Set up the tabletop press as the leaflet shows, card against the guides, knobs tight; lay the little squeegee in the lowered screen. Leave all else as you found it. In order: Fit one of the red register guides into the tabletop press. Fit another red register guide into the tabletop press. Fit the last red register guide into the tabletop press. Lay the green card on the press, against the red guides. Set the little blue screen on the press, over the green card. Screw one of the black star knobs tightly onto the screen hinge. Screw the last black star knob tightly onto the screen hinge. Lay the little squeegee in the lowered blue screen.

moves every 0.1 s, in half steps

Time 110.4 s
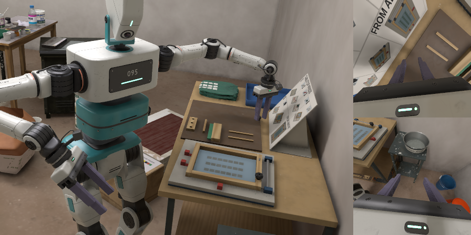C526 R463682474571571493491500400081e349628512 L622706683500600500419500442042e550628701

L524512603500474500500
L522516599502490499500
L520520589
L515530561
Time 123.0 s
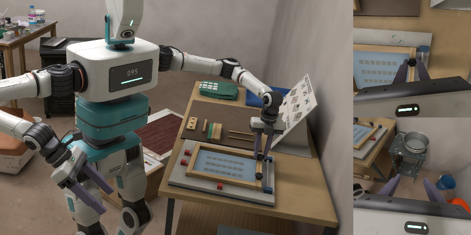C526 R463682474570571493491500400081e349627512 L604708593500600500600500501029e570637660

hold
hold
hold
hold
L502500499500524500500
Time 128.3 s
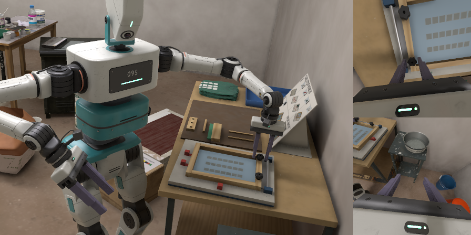C526 R464682474570571493491500400081e349628512 L604709593500600500401500513040e570636660

L500500500499394498500
L500500500500394500500
L500500500500394500500
L500500500500396500500
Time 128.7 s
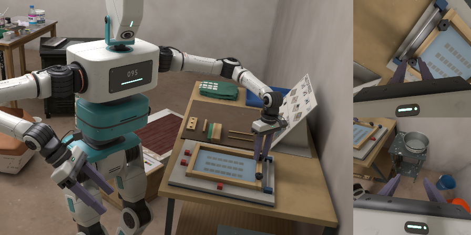C526 R463682474570571493491500400081e349628512 L604709593500600500422500437040e570636660

L498500501500396500500
L500500500500394500500e500494500
L500500500500394500500
L500500500499394498500
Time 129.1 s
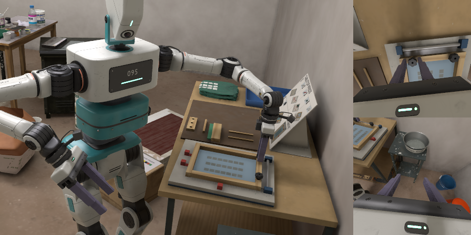C526 R463682474570571493491500400081e349628512 L604709593500600500492500400040e570636660

L500502500500394500500
L500500500500396500500
L500500500500396500500
L500500500500394500500
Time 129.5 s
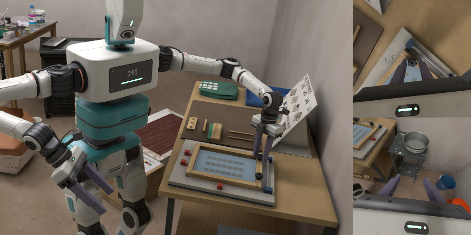C526 R463682474570571493491500400081e349628512 L604709593500600500566500425040e570637660

L500500500500394500500
L500500500500396500500
L500500500500400500460
L500500500500428500500e502492499
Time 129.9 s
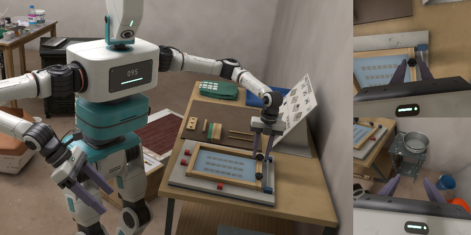C526 R463682474570571493491500400081e349628512 L604709593500600500600500491040e570638660

L500500500500460500500
L500498500500482500500
hold
hold
hold
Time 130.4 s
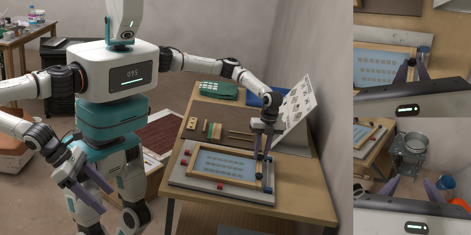C526 R463682474570571493491500400081e349628512 L604709593500600500600500503029e570637660

hold
L502500499500524500500
L502500499500552500500
L500500500500578500500
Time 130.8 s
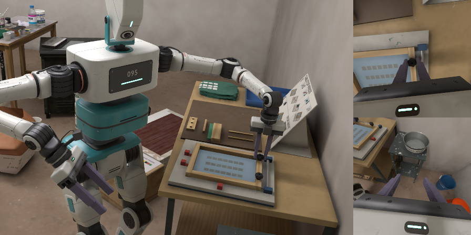C526 R463682474570571493491500400081e349628512 L604709593500600500597500476029e570637660

L500500500500594500500
L500500500500602500500
L500500500500604500500
L500500500500602500500
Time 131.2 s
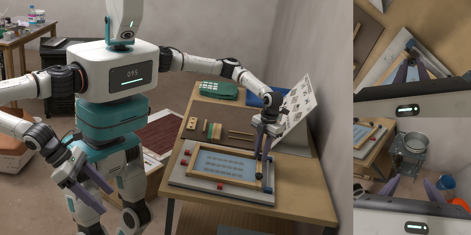C526 R463682474570571493491500400081e349628512 L605709593500600500553500415029e570637660

L498500501500602500500
L498500501500604500500
L499500503500604500500
L499500503500604500500
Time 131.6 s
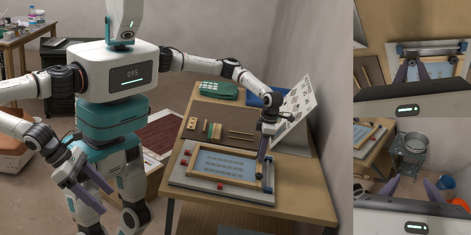C526 R464682474570571493491500400081e349628512 L605709593500600500477500403029e570637660

L499500503500602500500e500494500
L499500503500602500500
L499500503500604500500
L500500504500604500500
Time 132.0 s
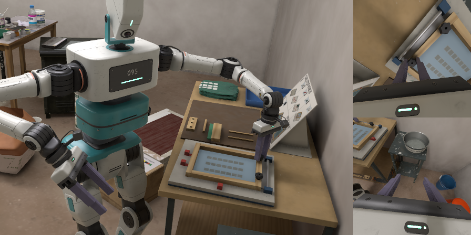C526 R463682474570571493491500400081e349627512 L604709593500600500415500448029e570636660

L500500504500602500500
L500500504500602500500
L500500504500602500500
L502500504500602500500
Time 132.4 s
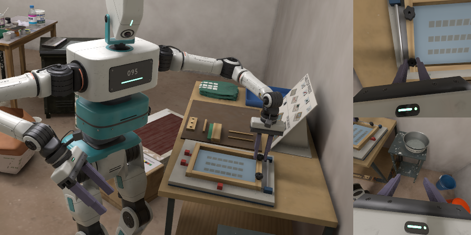C526 R463682474570571493491500400081e349627512 L604709593500600500403500523029e570636660

L502500506500604500500
L502500506500604500500e501494502
L502502506500602500500
L502502504500602500500
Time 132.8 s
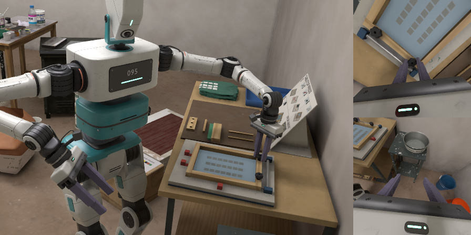C526 R463682474571571493491500400081e349627512 L604709593500600500448500585029e570635660

L503502503500602500500
L503502503500602500500
L503502503500604500500
L503502503500604500500
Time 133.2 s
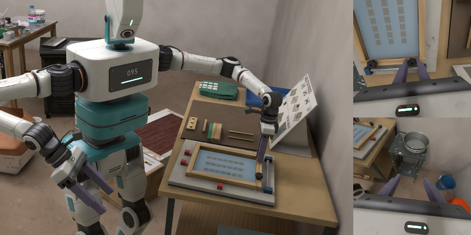C526 R463682474571571493491500400081e349627512 L604709593500600500524500597029e570636660

L503502503500600500500
L503502503500584500500
L503502501500564500511e502490499
L503502501500534500500
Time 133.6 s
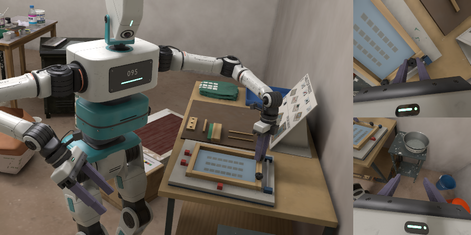C526 R463682474570571493491500400081e349628512 L604709593500600500572500569029e570635660

L503502501500510500500
hold
L500500500500500500500
hold
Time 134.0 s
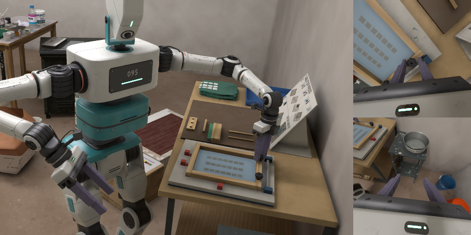C526 R464682474570571493491500400081e349628512 L604709593500600500574500568040e570634660

L500500500500496500500
L500500500500474500500
L500500500500448500500
L500500500500424500500
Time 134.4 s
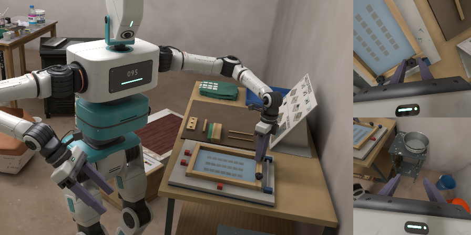C526 R463682474570571493491500400081e349628512 L604709593500600500552500585040e570634660

L500500500500404500500
L500500500500396500500
L500500500500394500500
L500500500500394500500
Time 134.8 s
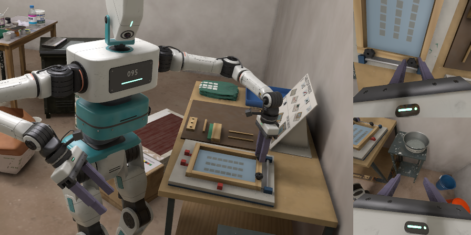C526 R463682474570571493491500400081e349628512 L604709593500600500476500597040e570635660

L502500499500396500500
L502500499500396500500
L500500500500394500500
L498500501500394500500
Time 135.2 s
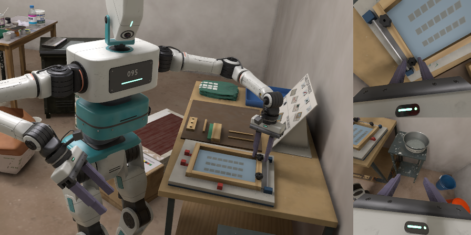C526 R463682474570571493491500400081e349628512 L604709593500600500414500550040e570636660

L500500500499394498500e501494502
L500500500499394498500
L500500500500396500500
L500500500500396500500
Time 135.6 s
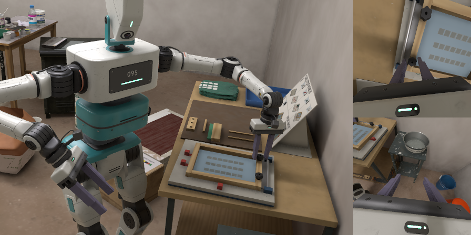C526 R463682474570571493491500400081e349628512 L604709593500600500404500473040e570636660

L500500500500394500500
L500500500500394500500
L500500500500394500500
L500500500500394500500
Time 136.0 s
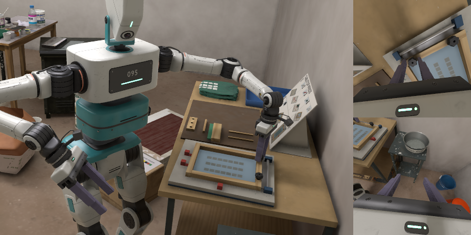C526 R463682474570571493491500400081e349628512 L604709593500600500453500412040e570636660

L500500500500396500500
L500500500500396500500
L500500500500394500500
L500500500500394500500e500496500
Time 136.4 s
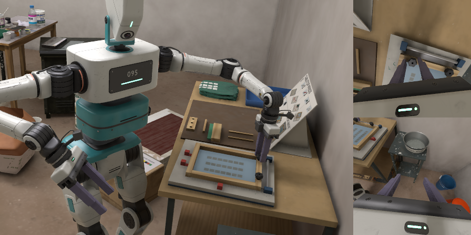C526 R463682474570571493491500400081e349628512 L604709593500600500531500405040e570637660

L500500500502394499500
L500500500502394499500
L500502500500396500500
L500500500499396498500
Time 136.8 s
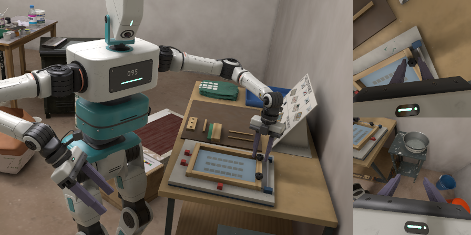C526 R463682474570571493491500400081e349628512 L604709593500600500590500457040e570637660

L500500500499400498460
L500500500500428500500
L500500500501458502500
L500500500500482500500
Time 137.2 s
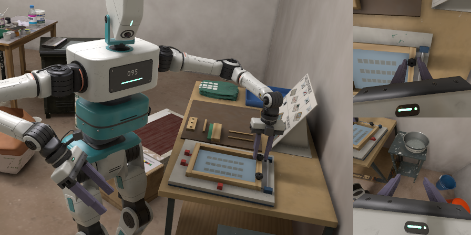C526 R463682474570571493491500400081e349628512 L604709593500600500600500502030e570638660

hold
hold
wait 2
L502500499500524500500
L502500499500552500500
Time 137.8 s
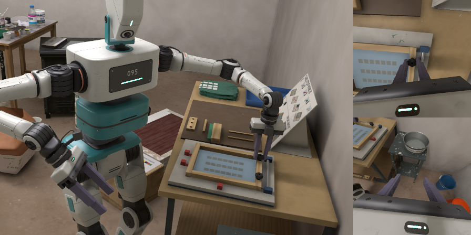C526 R463682474570571493491500400081e349628512 L604709593500600500600500496029e570638660

L502500499499578498500e501494502
L500500500500596500500
L500500500500602500500
L500500500500602500500
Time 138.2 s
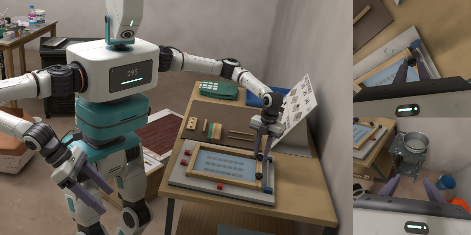C526 R464682474570571493491500400081e349628512 L604709593500600500575500434029e570637660

L500500500500604500500
L500500500500604500500
L498500501500602500500
L499500503500602500500e501494502
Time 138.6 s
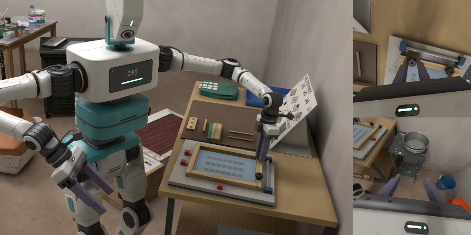C526 R464682474570571493491500400081e349628512 L605709593500600500507500400029e570637660

L499500503500604500500
L499500503500604500500
L499500503501602502500
L499500503501602502500
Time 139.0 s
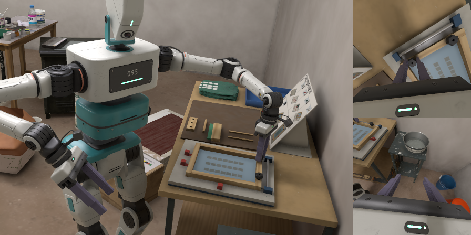C526 R463682474570571493491500400081e349628512 L605709593501600500434500425029e570636660

L500500504501604502500
L500500504501604502500
L500500504501602502500
L500500504500602500500e502494499
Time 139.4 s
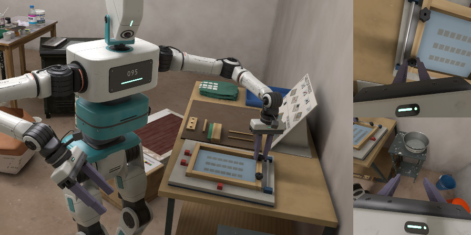C526 R463682474570571493491500400081e349628512 L604709593500600500400500494029e570637660

L500500504502602499500
L502500506502602499500
L502500506502604499500
L502502506502604499500
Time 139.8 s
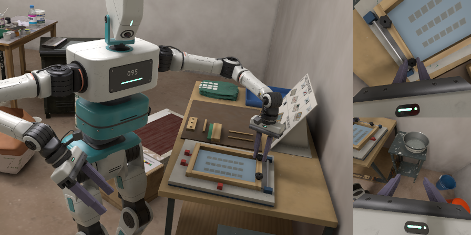C526 R463682474570571493491500400081e349628512 L604709593500600499425501566029e570636660

L502502506502602499500
L503502503502602499500
L503502503502602499500
L503502503502602499500e501494497
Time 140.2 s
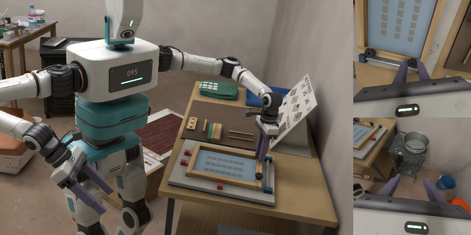C526 R463682474571571493491500400081e349628512 L604709593500600499494501600029e570636660

L503502503502604499500
L503502503502600499500
L503502503502584499500
L503502501500564500511
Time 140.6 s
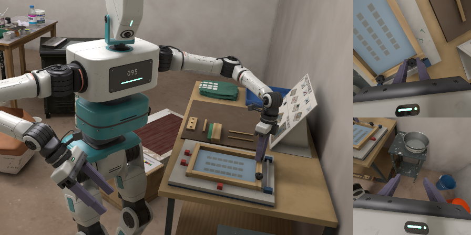C526 R463682474571571493491500400081e349628512 L604709593500600500562500579029e570635660

L503502501500536500500
hold
hold
hold
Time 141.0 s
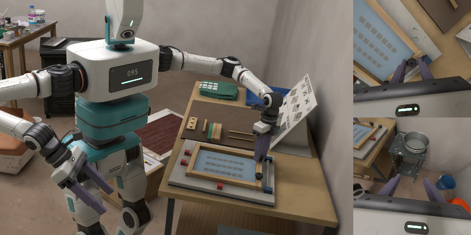C526 R464682474570571493491500400081e349628512 L604710593500600500574500568040e570635660

hold
L500498500499496498500
L500500500499474498500
L500500500500448500500
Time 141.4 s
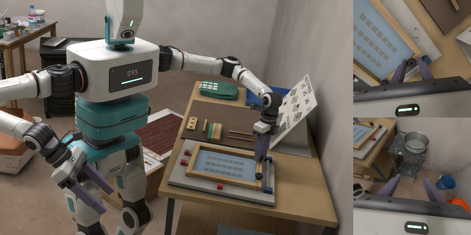C526 R463682474570571493491500400081e349628512 L604710593501600499568500574040e570635660

L500500500501424502500
L500500500500404500500
L500500500500396500500e501498497
L500500500500394500500
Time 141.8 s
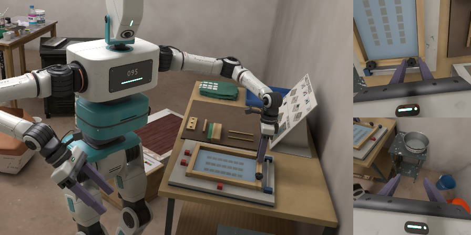C526 R463682474570571493491500400081e349628512 L604710594500600500506500600040e570635660

L499500498500394500500
L500500500500394500500
L500500500500394500500
L500500500500394500500
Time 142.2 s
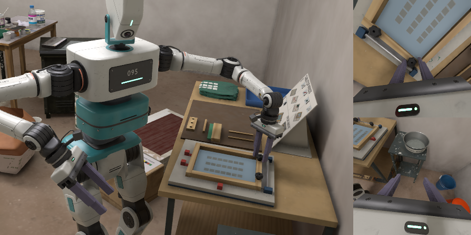C526 R463682474570571493491500400081e349627512 L604710593500600500432500573040e570636660

L500500500500394500500e499498503
L500500500500394500500
L500500500499394498500
L500500500499394498500
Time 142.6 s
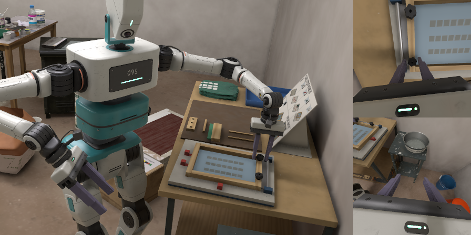C526 R463682474570571493491500400081e349627512 L604709593500600500400500501040e570636660

L500500500500394500500
L500500500500394500500e502494499
L500500500500394500500
L500498500500394500500
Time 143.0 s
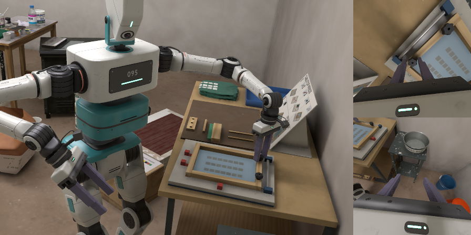C526 R463682474570571493491500400081e349629512 L604710593500600500430500428040e570636660

L500500500500396500500
L500502500500396500500
L500500500500394500500
L500500500500394500500
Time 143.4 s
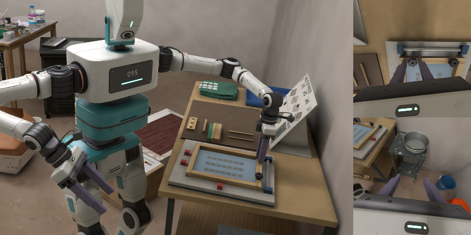C526 R464682474570571493491500400081e349628512 L604710593500600500503500400040e570637660

L500500500500394500500
L500500500500400500460
L500500500500428500500
L500500500500458500500
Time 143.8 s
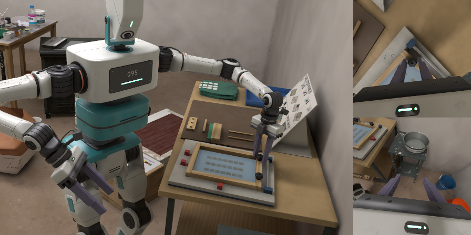C526 R463682474570571493491500400081e349628512 L605709593500600499567500426030e570637660

L500500500502482499500
hold
L500500500500500500500
hold
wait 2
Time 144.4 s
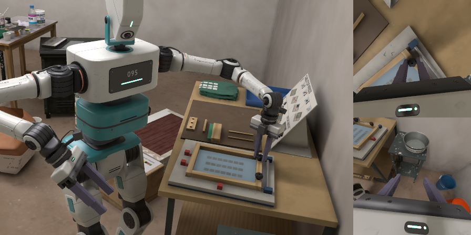C526 R463682474570571493491500400081e349628512 L604709593500600500573500431029e570638660

L500500500500524500500
L500500500500554500500
L500500500500578500500
L498500501500592500500e500494500
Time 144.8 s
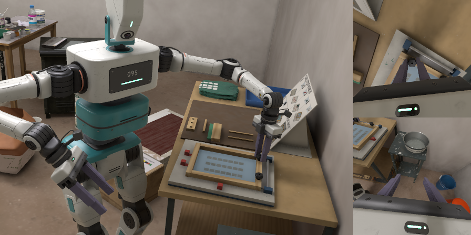C526 R464682474570571493491500400081e349628512 L605709593500600500535500406029e570638660

L498500501500598500500
L499500503500602500500
L499500503500602500500
L499500503500600500500
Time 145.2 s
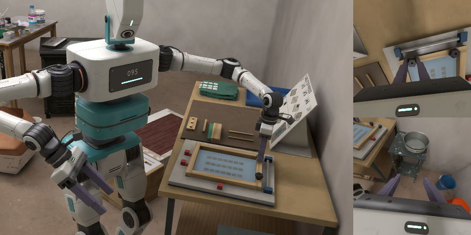C526 R463682474570571493491500400081e349628512 L605710593500600500460500408029e570637660

L499500503500602500500
L499500503500602500500
L500500504500600500500
L500500504500600500500e501494502
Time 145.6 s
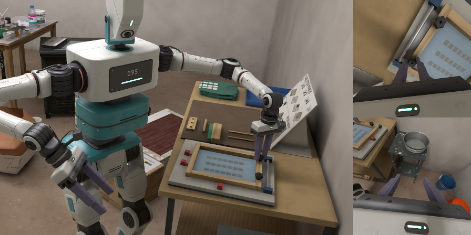C526 R463682474570571493491500400081e349628512 L604710593500600500408500462029e570637660

L500500504500602500500
L500500504500602500500
L502500504500600500500
L502500504500600500500
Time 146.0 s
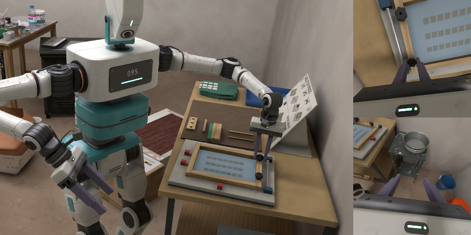C526 R463682474570571493491500400081e349628512 L604710593500600500407500537029e570636660

L502500506500602500500
L502500506500602500500
L502500506500600500500
L503498503500602500500e501490502
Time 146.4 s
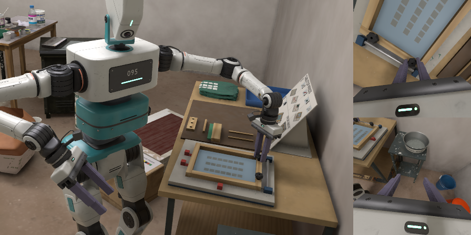C526 R463682474570571493491500400081e349628512 L604710593500600500459500591029e570636660

L503498503500602500500
L503498503500600500500
L503498503500588500500
L503498503500570500500
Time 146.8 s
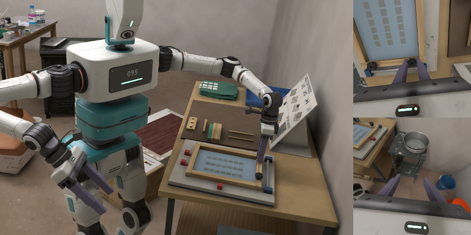C526 R464682474570571493491500400081e349628512 L604710593500600500524500597029e570635660

L503498501500542500500
hold
hold
L499498503500518500500
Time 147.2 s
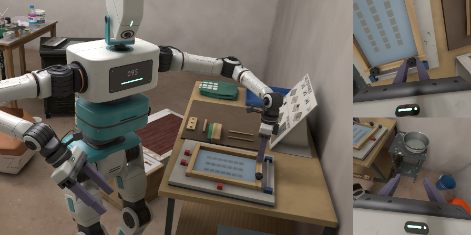C526 R464682474570571493491500400081e349628512 L605710593500600500536500593028e570635660

L499498503500534500500
L499498503502540499500
L499498503502540499500
L500498504500528500500
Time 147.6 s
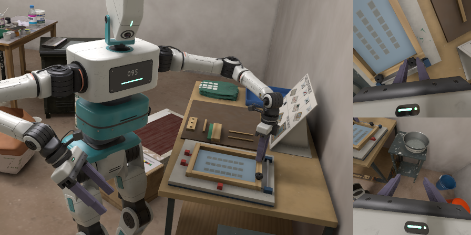C526 R464682474570571493491500400081e349628512 L605710593500600500556500583027e570635660

L500498504500516500500
hold
hold
L500498504500508500515
hold
